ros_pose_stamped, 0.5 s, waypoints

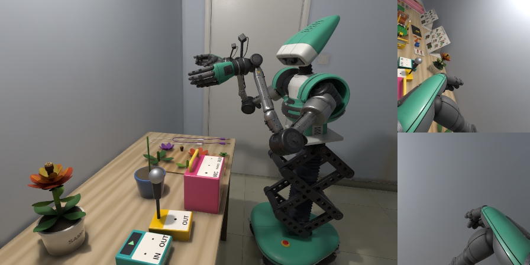R 585 -218 467, 87 45 -20, 49 -81 33, 91, tips 15 -12 123, 19 105 124, 4 83 122, -13 90 122, -28 97 106. L 589 246 445, 87 -46 -20, -44 -89 12, 96, tips 15 12 123, 21 -106 124, 4 -106 125, -13 -107 122, -28 -104 102. Base. Camera 577 1188 527, 1 -94 -33, -100 -1 1
right_pose: {position: {x: 0.5847, y: -0.2179, z: 0.4671}, orientation: {x: -0.711, y: -0.306, z: -0.632, w: 0.043}}
right_gripper: {position: 0.0914}
right_thumb: {thumb_x: 0.0150, thumb_y: -0.0120, thumb_z: 0.1231}
right_index: {index_x: 0.0191, index_y: 0.1055, index_z: 0.1242}
right_middle: {middle_x: 0.0037, middle_y: 0.0834, middle_z: 0.1225}
right_ring: {ring_x: -0.0127, ring_y: 0.0896, ring_z: 0.1224}
right_little: {little_x: -0.0276, little_y: 0.0974, little_z: 0.1055}
left_pose: {position: {x: 0.5886, y: 0.2462, z: 0.4454}, orientation: {x: 0.761, y: -0.138, z: 0.605, w: 0.190}}
left_gripper: {position: 0.0960}
left_thumb: {thumb_x: 0.0150, thumb_y: 0.0120, thumb_z: 0.1231}
left_index: {index_x: 0.0211, index_y: -0.1056, index_z: 0.1242}
left_middle: {middle_x: 0.0040, middle_y: -0.1062, middle_z: 0.1253}
left_ring: {ring_x: -0.0126, ring_y: -0.1069, ring_z: 0.1215}
left_little: {little_x: -0.0282, little_y: -0.1044, little_z: 0.1022}
base: {forward: 0.0000, left: 0.0000, turn_left: 0.000}

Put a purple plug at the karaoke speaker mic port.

right_pose: {position: {x: 0.5850, y: -0.2179, z: 0.4666}, orientation: {x: -0.711, y: -0.306, z: -0.632, w: 0.043}}
right_gripper: {position: 0.0715}
right_index: {index_x: 0.0157, index_y: 0.1056, index_z: 0.1242}
right_middle: {middle_x: 0.0058, middle_y: 0.0429, middle_z: 0.0751}
right_ring: {ring_x: -0.0097, ring_y: 0.0396, ring_z: 0.0704}
right_little: {little_x: -0.0218, little_y: 0.0382, little_z: 0.0622}
left_pose: {position: {x: 0.5889, y: 0.2461, z: 0.4450}, orientation: {x: 0.761, y: -0.138, z: 0.605, w: 0.190}}
